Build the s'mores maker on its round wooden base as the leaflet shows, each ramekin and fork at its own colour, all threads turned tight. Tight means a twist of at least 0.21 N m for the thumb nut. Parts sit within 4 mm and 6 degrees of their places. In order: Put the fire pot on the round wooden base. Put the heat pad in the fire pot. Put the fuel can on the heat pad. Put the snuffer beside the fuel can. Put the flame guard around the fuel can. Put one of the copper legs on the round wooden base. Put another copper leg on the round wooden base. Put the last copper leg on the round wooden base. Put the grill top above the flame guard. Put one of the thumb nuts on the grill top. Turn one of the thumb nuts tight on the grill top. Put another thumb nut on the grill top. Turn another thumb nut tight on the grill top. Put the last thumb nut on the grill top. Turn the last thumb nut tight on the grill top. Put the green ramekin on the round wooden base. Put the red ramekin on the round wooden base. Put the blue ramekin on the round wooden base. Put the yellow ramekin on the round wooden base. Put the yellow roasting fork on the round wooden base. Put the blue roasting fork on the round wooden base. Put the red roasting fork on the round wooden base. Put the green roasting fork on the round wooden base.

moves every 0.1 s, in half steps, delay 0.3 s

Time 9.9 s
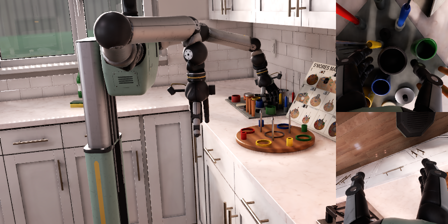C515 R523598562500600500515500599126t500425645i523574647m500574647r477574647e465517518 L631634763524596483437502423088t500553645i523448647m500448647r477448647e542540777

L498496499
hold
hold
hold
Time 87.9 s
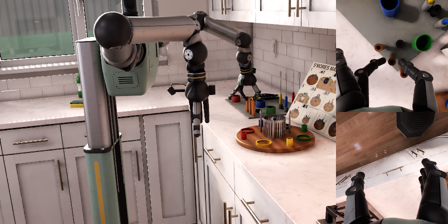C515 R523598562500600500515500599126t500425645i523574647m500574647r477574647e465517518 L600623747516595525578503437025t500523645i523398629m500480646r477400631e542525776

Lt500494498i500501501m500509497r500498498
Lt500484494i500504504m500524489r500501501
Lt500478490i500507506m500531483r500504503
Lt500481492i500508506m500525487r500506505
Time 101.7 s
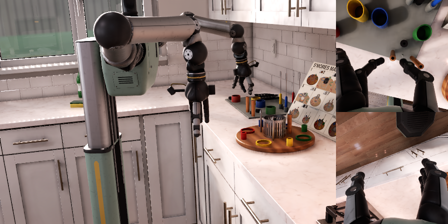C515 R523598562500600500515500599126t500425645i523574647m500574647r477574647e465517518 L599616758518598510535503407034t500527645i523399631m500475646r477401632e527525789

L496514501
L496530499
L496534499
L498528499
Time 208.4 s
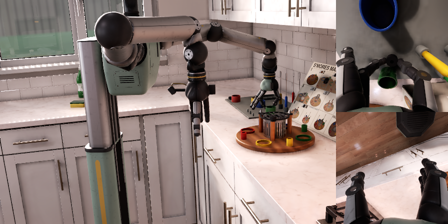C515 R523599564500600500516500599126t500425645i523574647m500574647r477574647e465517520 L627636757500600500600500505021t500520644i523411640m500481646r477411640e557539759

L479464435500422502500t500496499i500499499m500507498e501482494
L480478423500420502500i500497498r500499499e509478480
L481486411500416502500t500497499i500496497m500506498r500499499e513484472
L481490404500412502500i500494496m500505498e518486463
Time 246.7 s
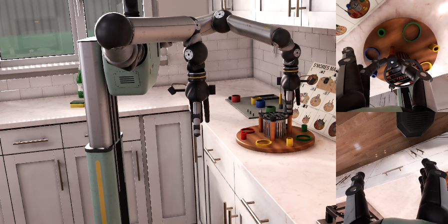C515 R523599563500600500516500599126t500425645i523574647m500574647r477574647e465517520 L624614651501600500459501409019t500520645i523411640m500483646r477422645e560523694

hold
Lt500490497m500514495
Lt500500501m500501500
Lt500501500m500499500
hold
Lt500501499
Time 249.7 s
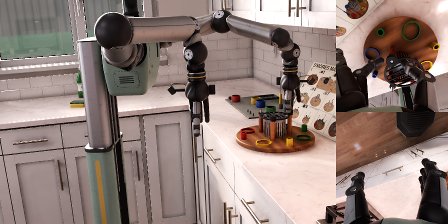C515 R523599563500600500516500599126t500425645i523574647m500574647r477574647e465517520 L623614651501600500459501409036t500529644i523398629m500474646r477399630e560524693

L497498503500492500500m500497501r500499499
L497498503500482500500
L495498503500444500500
L496498501499406498500
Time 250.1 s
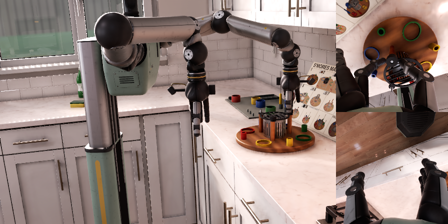C515 R523599563500600500516500599126t500425645i523574647m500574647r477574647e465517520 L623614652501600501462501408029t500525644i523398629m500479646r477398630e560524693

L495500503499392498500
L497500505500392500500
L495498503500392500500e496514483
L494498500500392500500e497500489
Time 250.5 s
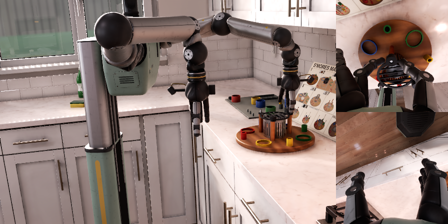C515 R523599563500600500516500599126t500425645i523574647m500574647r477574647e465517520 L623614651501600500502500400032t500526645i523398629m500476647r477397629e560527693

L495498505500426500500
L495498503500472500500
hold
hold
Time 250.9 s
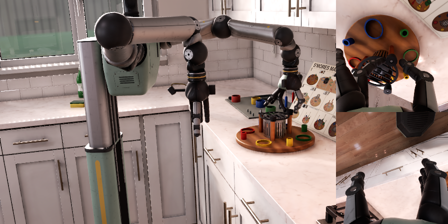C515 R523599563500600500516500599126t500425645i523574647m500574647r477574647e465517520 L623614651501600501575500434032t500526645i523398629m500476647r477397629e560529691

Lm500501500
L495498505t500496500m500504500
Lm500505500e501494504
Lt500496500m500505500e499492504
L497498505t500496500m500505500e501494502
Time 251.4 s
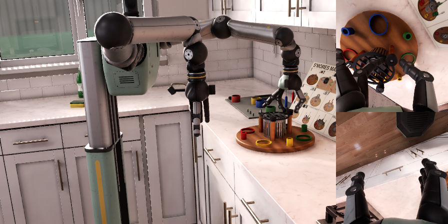C515 R523599563500600500516500599126t500425645i523574647m500574647r477574647e465517520 L623614651501600501583500444032t500526645i523398629m500476647r477397629e560530691

Lt500496501m500500499
L497498505500502500500t500492497i500502502m500515494r500502502
L496500507500504500500t500482492i500505505m500530486r500506505
Lt500475487i500506505m500539478
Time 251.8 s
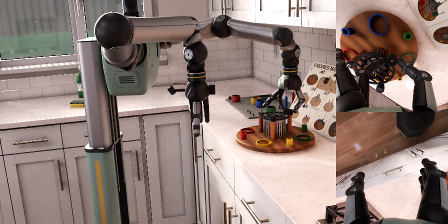C515 R523599563500600500516500599126t500425645i523574647m500574647r477574647e465517520 L623614651501600501582500443024t500522645i523398629m500480647r477397629e560528692

Lt500476488i500506505m500537479r500506505
Lt500475488i500506505r500506505
Li500507505m500537480r500506505
Li500507505r500507505
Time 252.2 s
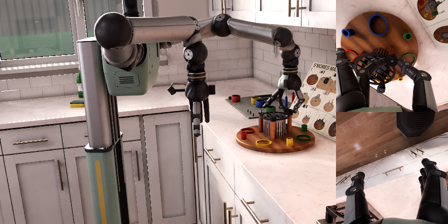C515 R523599563500600500516500599126t500425645i523574647m500574647r477574647e465517520 L623614651501600501581500442020t500520644i523401633m500482646r477402633e560528692

L497498505500508500500
L497498505500514500500i500505503
L497498505500512500500m500536480r500502501
Li500503502r500502501
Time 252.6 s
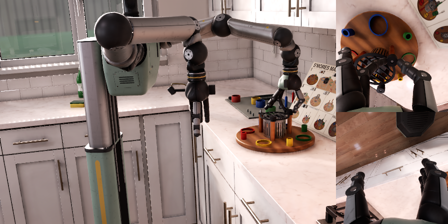C515 R523599563500600500516500599126t500425645i523574647m500574647r477574647e465517520 L623614651501600501582500442020t500520644i523409639m500483646r477408638e560528692

Lt500476489i500503502r500503502
Lr500503502
Li500501500
Lr500501500
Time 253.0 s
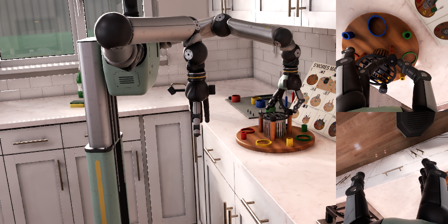C515 R523599563500600500516500599126t500425645i523574647m500574647r477574647e465517520 L623614651500600501578500437020t500520644i523414642m500482646r477413641e560527692

hold
L496498507499508498500i500503501
L496498507499512498500i500504502r500503501
L496498507500510500500
Lt500475488i500504502r500505502
Lr500505502
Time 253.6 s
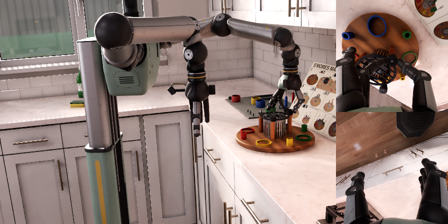C515 R523599563500600500516500599126t500425645i523574647m500574647r477574647e465517520 L623614651501600501577500436020t500520644i523416643m500482646r477415642e560527693

hold
hold
L498498508500514500500
L498498508500524500500
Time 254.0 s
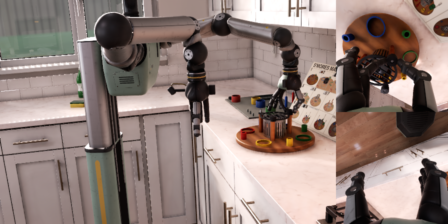C515 R523599563500600500516500599126t500425645i523574647m500574647r477574647e465517520 L623614651501600501574500433020t500520644i523421645m500482646r477421644e560527693

L498498508500518498500
L500498508500508498500
hold
hold
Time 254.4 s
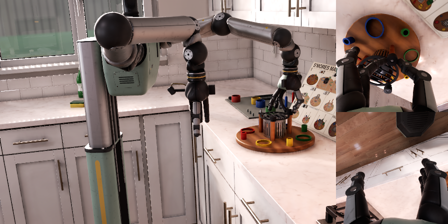C515 R523599563500600500516500599126t500425645i523574647m500574647r477574647e465517520 L622614651500600501567500426019t500520644i523422645m500483646r477422645e560526692

Lt500481492m500528487
Lt500494498m500510497
Lt500501500m500500501
Lm500499500
hold
Lt500500499m500500499
Lt500502499m500499499
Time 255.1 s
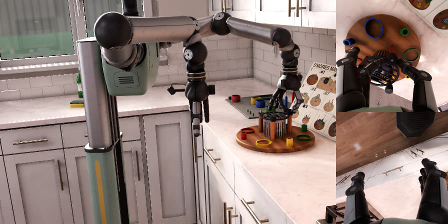C515 R523599563500600500516500599126t500425645i523574647m500574647r477574647e465517520 L622614651501600501566500425022t500521644i523422645m500482646r477422645e560526693

Lt500506500i500492496m500493499r500492496
Lt500508501i500486492m500492500r500486492
Lt500506501i500485491m500494501r500486492
L495498503t500502501i500487491r500487492
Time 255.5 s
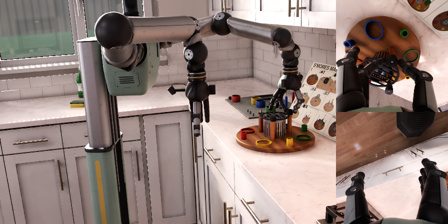C515 R523599563500600500516500599126t500425645i523574647m500574647r477574647e466517520 L623614652501600501566500425026t500523644i523422645m500479646r477422645e560526693

Li500488491r500490494
Lr500492494
Lr500494495
Li500498498
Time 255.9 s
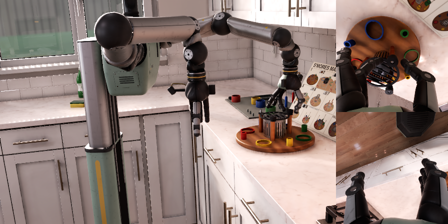C515 R523599563500600500516500599126t500425645i523574647m500574647r477574647e465517520 L623614652501600501566500425040t500530645i523407636m500472647r477408637e560526693

L496496507500498500500t500502500m500499500
L504482524501486496500i500499499
L509468544504470493500r500499499
L496468571506458493500m500499500
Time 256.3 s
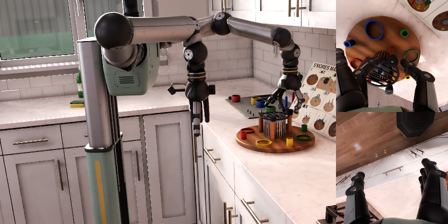C515 R523599563500600500516500599126t500425645i523574647m500574647r477574647e465517520 L623614652501600501566500425039t500529645i523399630m500472647r477399630e560526693

L480478594505450495500
L471490614505444497500e507468609
L465500621502440499500e499472609
L461508622502434500500e491480609
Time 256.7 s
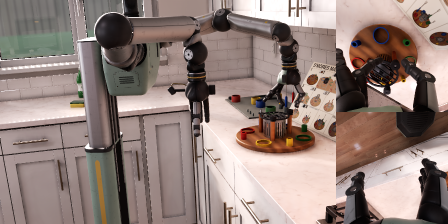C515 R523599563500600500516500599126t500425645i523574647m500574647r477574647e465517520 L624609660504600504580499439042t500531645i523398629m500471647r477398629e562522702

L459512622500432502500e489496607
L461514620498430501500e485510608
L460518624498428501500e476516611
L460520626498426501500
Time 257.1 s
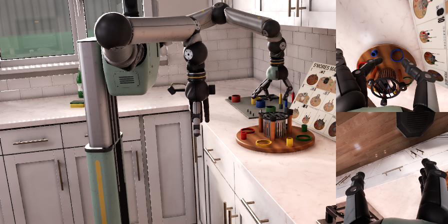C515 R523599564500600500516500599126t500425645i523574647m500574647r477574647e465517520 L617609686503600508598498481042t500531645i523397629m500471647r477398629e562515728

L463518621498426500500
L465516621496426499500
L466514624496424499500
L469512622498424500500
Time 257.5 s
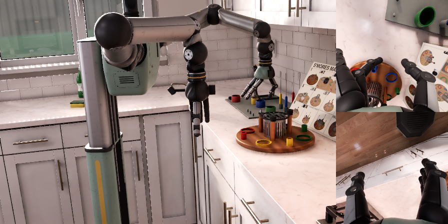C515 R523599563500600500516500599126t500425645i523574647m500574647r477574647e465517520 L609613713499600506594499535042t500531645i523397629m500471647r477398629e556518753

L473512623499424498500e442518574
L474510626499422498500
L476506626499422496500
L480504625501424496500
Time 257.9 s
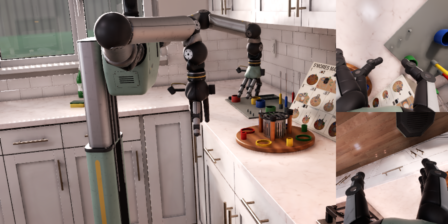C515 R523598564500600500516500599126t500425645i523574647m500574647r477574647e465517520 L602616739498600502559499581042t500531645i523397629m500471647r477398629e545524775

L480504627500424498500
L483504624500424498500
L483504624502424499500
L483504622502430499500e480508513
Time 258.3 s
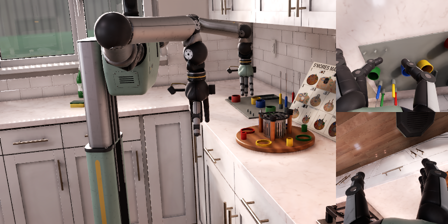C515 R523598564500600500516500599126t500425645i523574647m500574647r477574647e465517520 L598619767499600500503500600042t500531645i523397629m500471647r477398629e531529789

L483506624502430500500e490502506
L483512624502432500500
L484518618502440499500
L484526611502444499500
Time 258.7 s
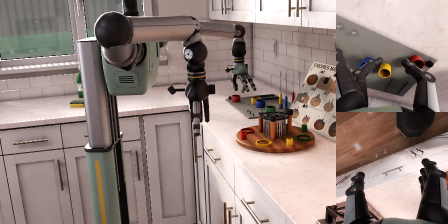C515 R523598564500600500516500599126t500425645i523574647m500574647r477574647e465517520 L594620795500600500449500586042t500531645i523397629m500471647r477398629e523532795

L485534599500450500500
L485538575500460500500
L489538551502470500500
L491522527502484500500
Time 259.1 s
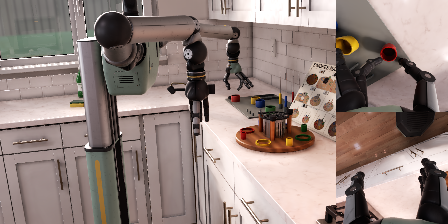C515 R523598564500600500516500599126t500425645i523574647m500574647r477574647e465517520 L591625822500600500414500551042t500531645i523397629m500471647r477398629e525535794

L496506507502494499500
hold
hold
hold
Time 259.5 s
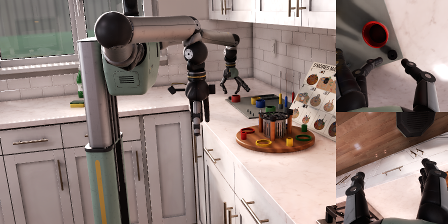C515 R523598564500600500516500599126t500425645i523574647m500574647r477574647e465517520 L589632834499600499405500530042t500531645i523397629m500471647r477398629e534542788

hold
L499498496
L498498493
hold
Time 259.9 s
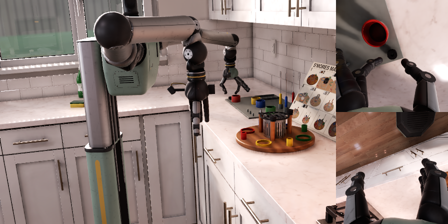C515 R523598564500600500516500599126t500425645i523574647m500574647r477574647e465517520 L589632834500600500404500529042t500531645i523397629m500471647r477398629e533542789

hold
hold
hold
L497512497
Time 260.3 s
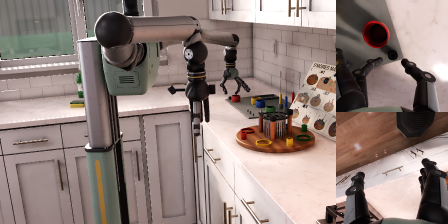C515 R523598564500600500516500599126t500425645i523574647m500574647r477574647e465517520 L589633834500600500404500529042t500531645i523397629m500471647r477398629e532542789

L495528497
L495532497
L497526497
L497516497500500500500
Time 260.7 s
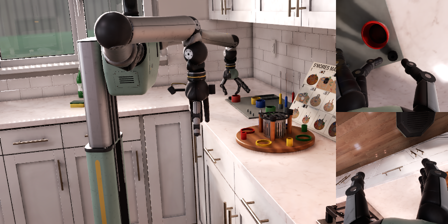C515 R523598564500600500516500599126t500425645i523574647m500574647r477574647e465517520 L589635834500600500404500529042t500531645i523397629m500471647r477398629e532542789

hold
hold
hold
Lm500499500
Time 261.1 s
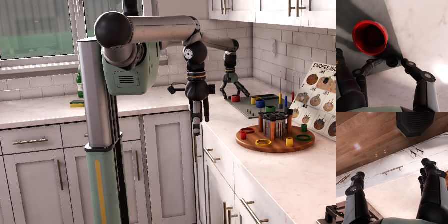C515 R523598564500600500516500599126t500425645i523574647m500574647r477574647e465517520 L589640833500600500404500529042t500531645i523397629m500471647r477398629e533545789

hold
L496496499
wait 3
Lt500496500m500504500
Lt500495500m500507500
Lt500495500m500510500
Lt500495500m500505500
Lt500495500m500505500
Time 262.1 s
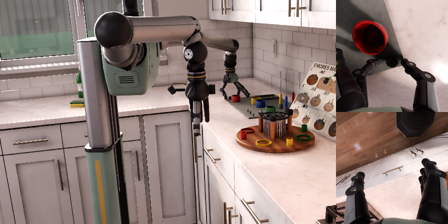C515 R523598564500600500516500599126t500425645i523574647m500574647r477574647e465517520 L589640834500600500404500529040t500530645i523397629m500472647r477398629e533545789

Lt500495500
Lt500495499i500501501m500508498r500501501
Lt500499500i500499500m500501500r500499500
Lt500498499i500500501m500503499r500500501
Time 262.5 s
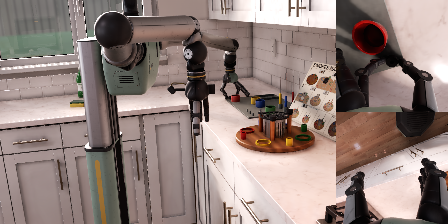C515 R523598564500600500516500599126t500425645i523574647m500574647r477574647e465517520 L589640834500600500404500529026t500524645i523397629m500480647r477398629e533545789

Lt500494498i500504503m500508497r500504503
Li500507506m500509497r500507506
Li500506505r500506505
Li500506505r500506505
L498480493t500494498i500506505r500506505
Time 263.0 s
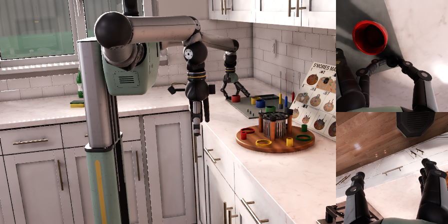C515 R523598564500600500516500599126t500425645i523574647m500574647r477574647e465517520 L589640834500600500404500529022t500522645i523399630m500482646r477399630e533545789

L498450485499498498500i500507505r500507505
L499426463499496498500
L503416433
L507428407500498498500i500503502m500509497r500503502
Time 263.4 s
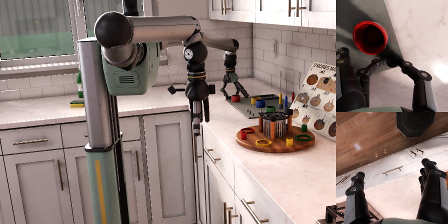C515 R523598564500600500516500599126t500425645i523574647m500574647r477574647e465517520 L589639833500600500404500529022t500521645i523406636m500482646r477406636e532544789

L510444387499498498500i500503502r500504502
L510464379e486486507
L511476375e500480498
L509482374r500504502e510484494
